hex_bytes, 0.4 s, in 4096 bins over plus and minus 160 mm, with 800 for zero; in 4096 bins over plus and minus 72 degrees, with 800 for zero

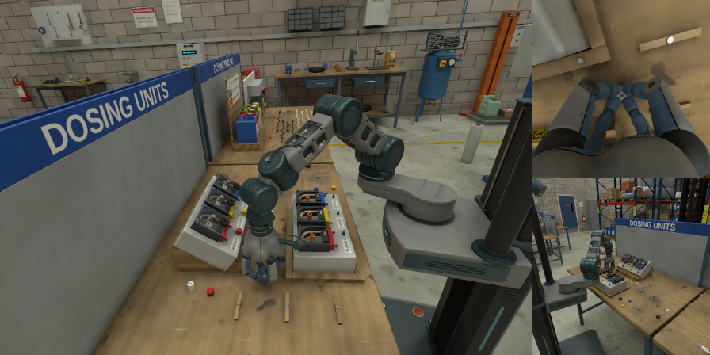R -34 586 535, 0 100 1, -90 0 -44, 11, tips 0 -15 157, 16 0 157, 0 16 157, -14 0 157. Base. Camera 612, -2 46 89, 100 5 0

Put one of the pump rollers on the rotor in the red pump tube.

8126995337FF8007EAFFF800800800800800800800800800800800800800800800
